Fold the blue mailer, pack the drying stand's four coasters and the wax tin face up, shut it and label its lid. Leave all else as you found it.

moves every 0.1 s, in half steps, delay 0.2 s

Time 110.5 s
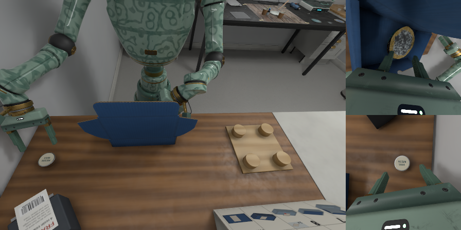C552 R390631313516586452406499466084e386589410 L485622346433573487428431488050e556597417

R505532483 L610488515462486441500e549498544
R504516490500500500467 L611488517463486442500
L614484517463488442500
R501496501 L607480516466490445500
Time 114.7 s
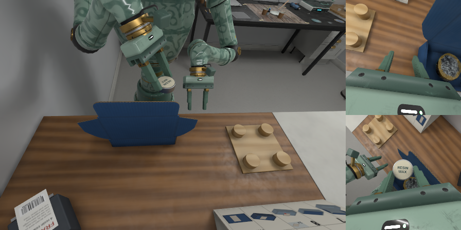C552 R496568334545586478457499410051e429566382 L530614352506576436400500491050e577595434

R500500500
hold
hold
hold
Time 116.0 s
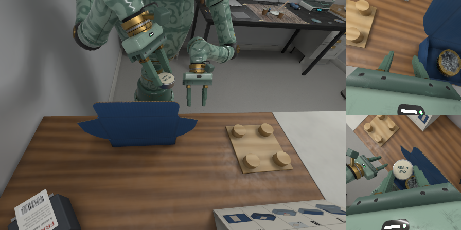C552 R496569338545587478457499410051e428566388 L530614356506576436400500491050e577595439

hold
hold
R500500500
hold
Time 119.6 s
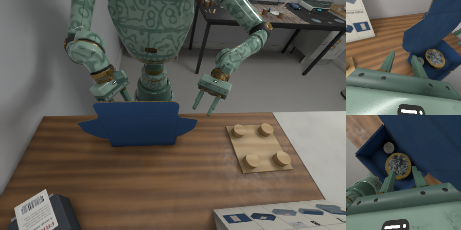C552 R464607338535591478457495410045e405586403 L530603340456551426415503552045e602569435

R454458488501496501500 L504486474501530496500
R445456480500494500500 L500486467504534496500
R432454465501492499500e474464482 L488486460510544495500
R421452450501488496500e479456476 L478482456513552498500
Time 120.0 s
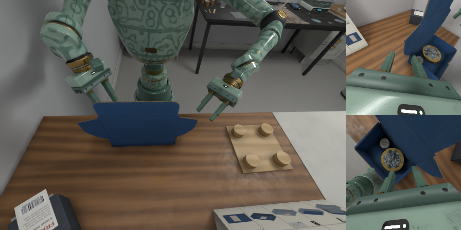C552 R451596335533592480460495409045e397580399 L531599333438552441434506575045e604555426

R427480426501482490500e503458470 L480486471507538501500
R443514411501478484500e528460463 L490492491501518501500
R473522438499484489500
R492510476
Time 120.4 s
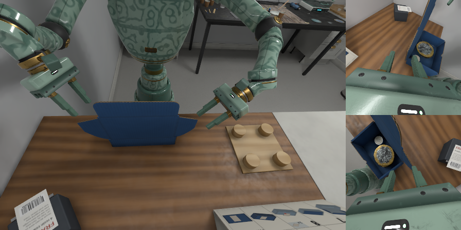C552 R436590322540590485469498405045e394571394 L528597325425555464458501591045e596557413

hold
hold
hold
hold
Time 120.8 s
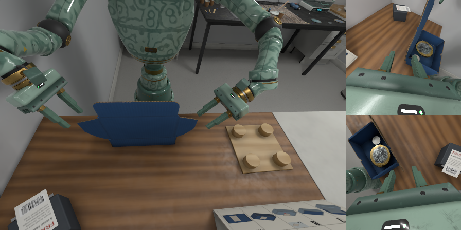C552 R434593317544589487474499403045e397568391 L528597326424555465459502591045e595557412

L501500501
hold
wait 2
R519528503503500500500 L476518500503498500500
R533556505 L450536498
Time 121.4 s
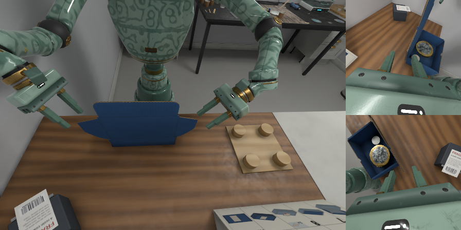C552 R434593317544589487474498404045e397568391 L528597326424555465459502591045e595557412

R533560505503500500500 L448538499503500500500
R520538507503500500467 L463524502503502500467
R511516523504492501500 L478510518504508501500
R503504535506488500460 L488502532507510501460
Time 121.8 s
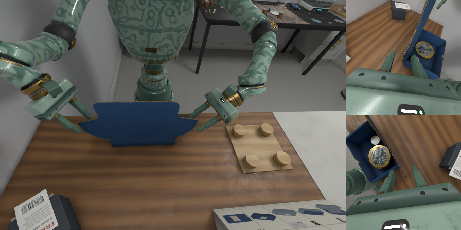C552 R438601317544589488474500403045e401572392 L521602325425556465458500591045e591560410

R500500535501500499500 L493500532503498500460
R500500527494516500500 L494500524496484499460
R501500517494516500500 L497498516493486499500
L498496509496494502481
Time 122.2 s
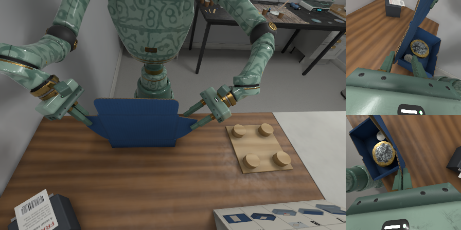C552 R440603323544589492477502403002e399575394 L517604330424557469461497592045e592561411

L497498500499500501500
hold
L497496500
hold
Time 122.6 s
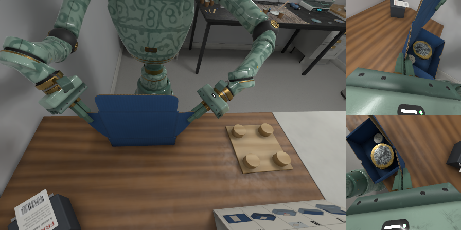C552 R440604325544589487471500404002e397578398 L517604332426556463455500589002e595560413

R501500501500502500500 L496496502499498501500
R503500508497512500500 L495498506497488500500
R504502514496524499500 L493500510494478500500e519476509
R505502518493528499500 L492500515493472502500
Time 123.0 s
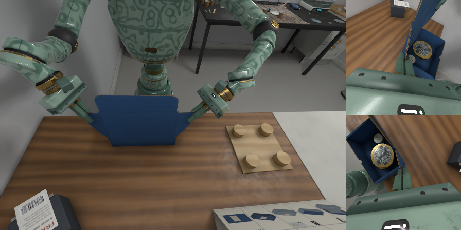C552 R440604325543589486470500405002e397578398 L517604332427556461453500588002e595560414

R505502518494528497500e499532531 L492500517494474500500
R505502515496528499500 L490500520496474502500e505524524
R505504518494536497500 L486504522493468502500e491572543
R508506521491544495500 L481506524490458502500e475604555
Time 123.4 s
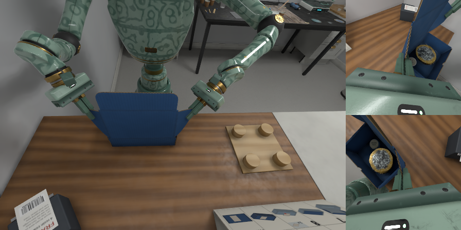C552 R441604328540587473451496413002e395584404 L516604334436554445437504578002e598556416

R510506525490548493500 L480506522489454503500e456612555
R513508525490554493500 L478508521488448508500e431620556
R518512527488568489500 L474510520483434509500e386640567
R521516530485578484500 L471512523481424512500e344640578
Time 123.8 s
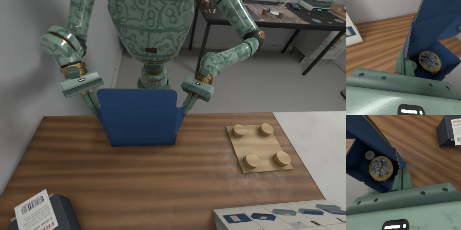C552 R443604333531584455425493434002e396592412 L513605339456548424416507553002e594574427

R524518530482578481500 L473514524478422515500e323616580
R520522529478566480500 L477518525472432516500e344574572
R513528528471546482500e505528575 L484524526465452512500e398538559
R503532527464526486500e464518576 L492526527461474505500
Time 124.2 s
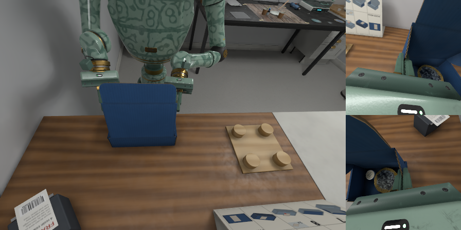C552 R448606338510573433402497483002e407602426 L507607344500532405400502501002e564602442

R496534526461512492500e447510571 L499530526460488499500
R493536523461506495500e447504565 L501530523460496496500
R490534518463502499500 L504528520464500495500
R489532515469500502500 L505526515467502495500
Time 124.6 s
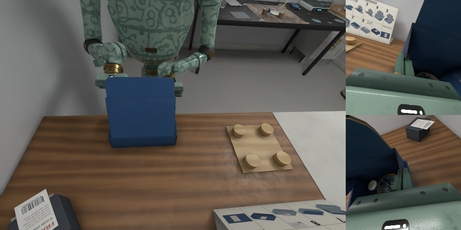C552 R449611343504554416400504498002e404606441 L505612348515507401401495485002e550607451

R489528512475498504500 L505522512473504494500
R492522509480498504500 L506516508480504495500
R493514505490500505500 L504506504489500498500
hold
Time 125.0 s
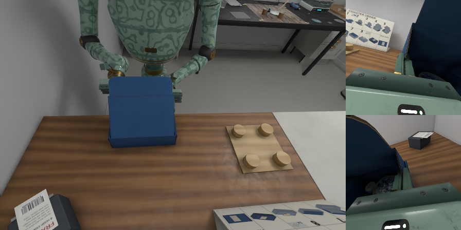C552 R449617347507529405400504494002e395605451 L505618352511480403401497490002e552607451

hold
L504498501
R494504500501504501514
hold
hold
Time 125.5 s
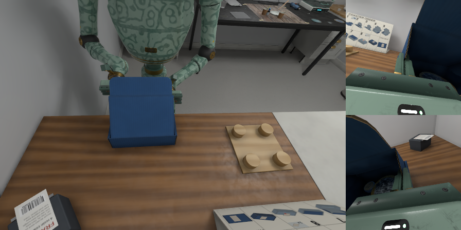C552 R448618347508526404400503493002e394605452 L505619352510477403401498490002e551607450

R500500500501502501500 L503498500499500501500
R501496514
R498486550
R496478577e478492558
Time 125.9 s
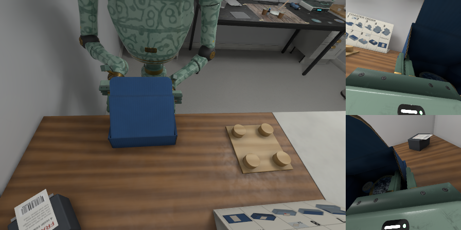C552 R448618347507527404400503494016e395605452 L505618352511478403401498490002e551607450

R496478580e476490559
R506466568494492497500
R530434554481476491500
R550404543468460488500
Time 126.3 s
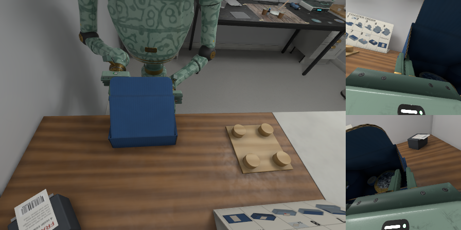C552 R447615358507528404400502494016e391604462 L505618352511478403401498490002e552607450

R563392535461454489500e438474479
R569392528459454492500
R577394516455454500500
R581398503454458510529
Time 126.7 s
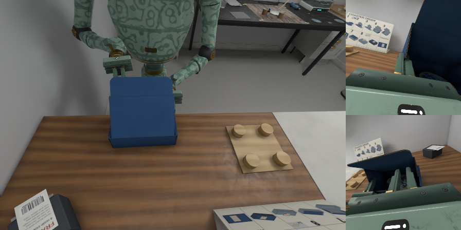C552 R456598370530509405405506470016e381600464 L505618352511478403401498490002e552607450

R586408488454464521500e499494391
R586422473456474533500e503482360
R583442456463484550500
R574464445475494566500
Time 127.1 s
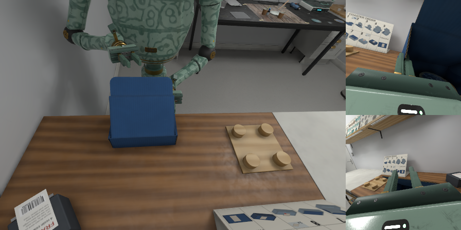C552 R470579371554486417416492447031e378598449 L505618352511478403401498490002e552607450

R559492443490504580500
R545514449503510589500
R532528459515512594500e563424376
R521536471523514594500e585436399 L501498501
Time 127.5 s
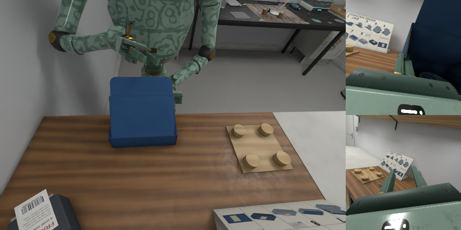C552 R486569362566491425432451446045e382588416 L505618352511478403401498490002e552607450

R509544481532514593500e606452424
R501546490540516593500e624466442
R494548497546516590500
R492546509541514574500
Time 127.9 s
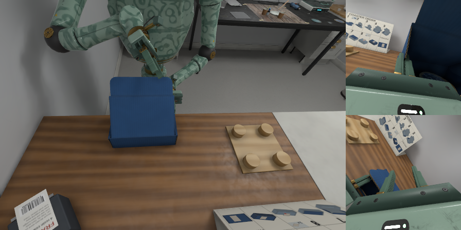C552 R491576353549538422470423444045e398575395 L505618352511478403401498490002e552606450

R493544526523508543500
R495542533
R494542530
R497544519
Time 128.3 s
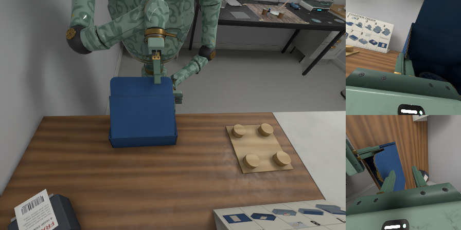C552 R490585353508575435507434425045e419572391 L506618352511478403401498490002e552606450

R499550507
R500554497
R501550484
R499538480 L499498501
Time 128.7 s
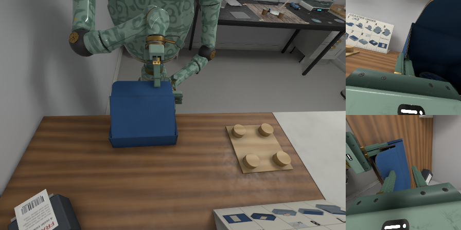C552 R490595359506576435508435424045e418576393 L506619352511477403401498489002e551606450

R499524483
R498508493
R496492504
R496480513
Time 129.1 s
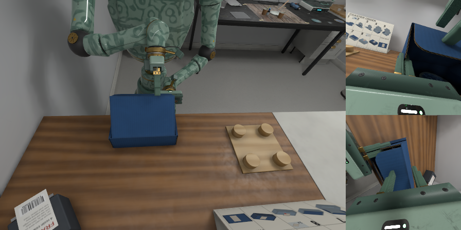C552 R490602356506577436508436424045e416577394 L506619352511478403401498489002e551607450

R496468513
R499470510
R500482506
R501494501
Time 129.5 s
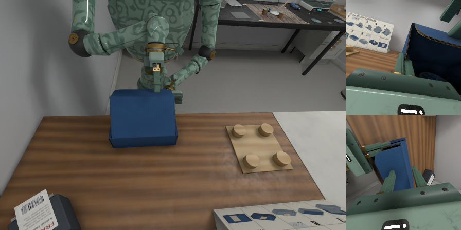C552 R489598358506577436508436424045e417577394 L506619352511478403401498489002e551607450

R500498500
hold
hold
hold
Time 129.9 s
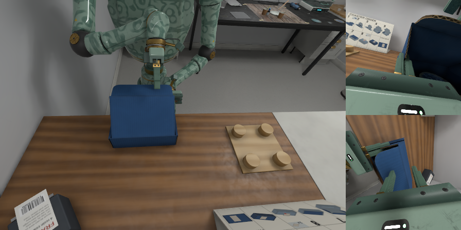C552 R489596359506576436508436424045e418577394 L506618352511478403401498489002e551607450

R499500501
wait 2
L499498501499500501515
L499498501499500501514
hold
L501500501500502500500
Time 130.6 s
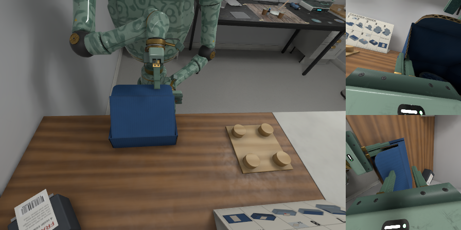C552 R489596359506576436507435424045e418577394 L506619352511478403401498489002e551607450

L501504514
L494510548500500500500
L491516576
R499500501 L492518581
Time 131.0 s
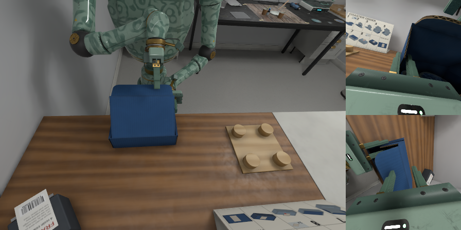C552 R489596359506576436507435424045e418577394 L506619353510477403401497490016e552607451

L510508560507504501500
L554486521526516501500
R500500500 L584466484543528503540e653444509
L584454460554534506540e660426480
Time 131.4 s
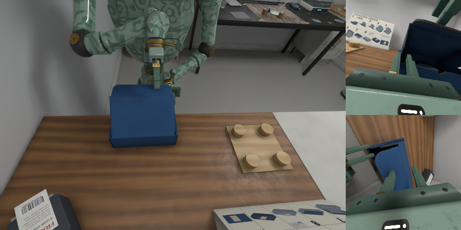C552 R489596359506576436507435424045e418577394 L504622367510478403401497490016e554606461

L562456446557532508539e624426464
L535460437554530511500e590434439
L516470434552526511500e570434410
L502484423555522514500e552430383
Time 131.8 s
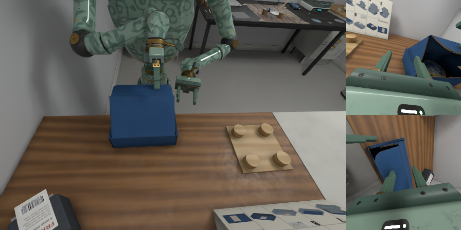C552 R489596359506576436508435424045e418577394 L520615363491510401400494508060e583593459

L490496413559520515500
L475512408560520517500
L462528404561520519500
L451542405559518521500
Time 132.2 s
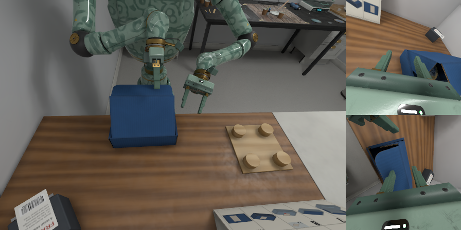C552 R489596359506576436507435424045e418577394 L522611345470548418405477521060e594579437

L441554407555516523500
L441560420546514520500
L444560434538510518500
L449560443533508514500
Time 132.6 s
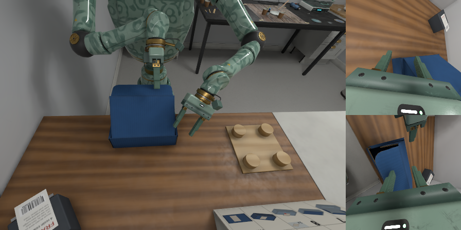C552 R489596359506576436507435424045e418577394 L513619325452570447413455520060e585570410

L461548465523506510500
L478524488512504505500
L496510502
hold
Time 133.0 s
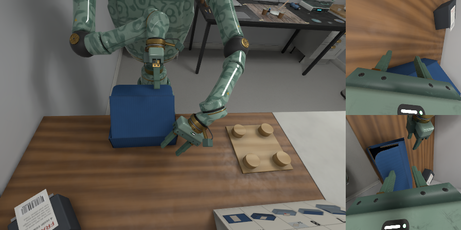C552 R489596359506577436507436424045e418577394 L503629313440573467420441514060e563571396

hold
L498514511
L497530527
L499534534500498500500
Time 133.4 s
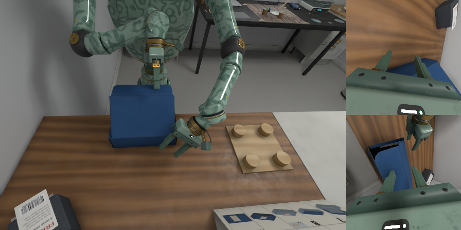C552 R489596359506576436507435424045e418577394 L502630313440574469420441514060e561571395

L500526533
R501504499 L498512523
R505512494 L499504513
R508522488
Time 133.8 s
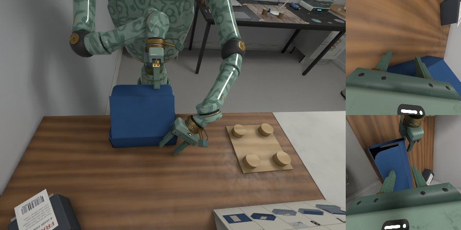C552 R489596359506576436507435424045e418577394 L502636319440574468420441513060e564575399

R505530483
R503532479
R502532477
R500530479 L499502501
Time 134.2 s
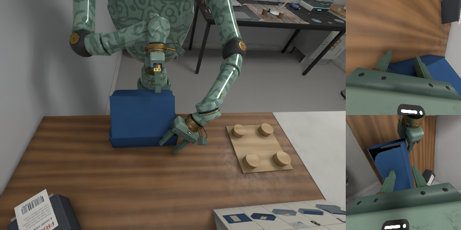C552 R490600357506577436508436424045e417577394 L502637320440574468420441513060e565575400

R500528479
R501530484e496496496
R501536493
R499540501
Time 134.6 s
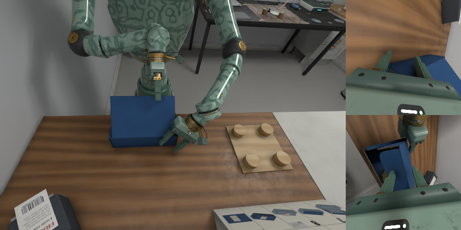C552 R491606353506577436508436424045e416577394 L502637320440574468420441513060e565575400

R498544511
R497544516
R497544519
R497530527500500500505
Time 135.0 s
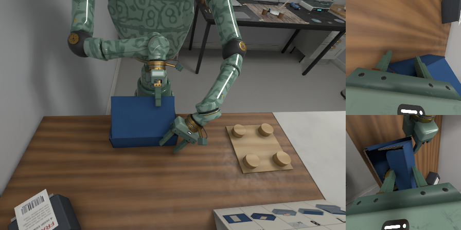C552 R491613354506576436508436424046e416578395 L502637320440574468420441513060e565575400

R495512541500500500518
R494506546
R497512533500500500504
R498526523e499508507 L501498493
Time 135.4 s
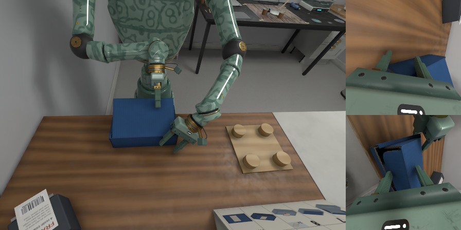C552 R490619360506576436508435424064e414582398 L502637320440574469420441513060e565575400

R499536516e500506506 L503498481
R499542513e500506506 L509480478
R499542507 L520452481
R500538503 L521450486
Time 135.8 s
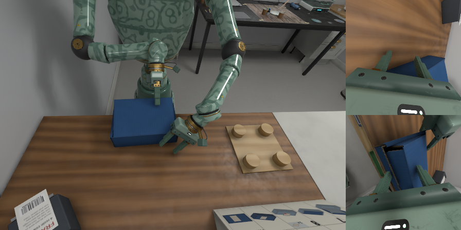C552 R489624365506576435508435425068e414584400 L502637319440574468420441513060e563575399

R501530499 L511474494
R501522496
R500514494 L500500500
R500496500
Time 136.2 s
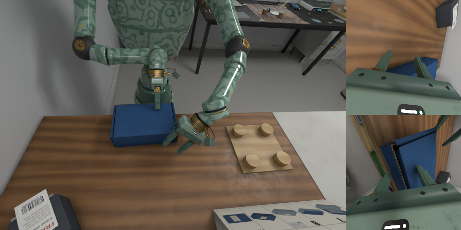C552 R489631366506576435508435424068e414586401 L505629316440574468420441513060e566572398

R499474510
R498468511
hold
hold
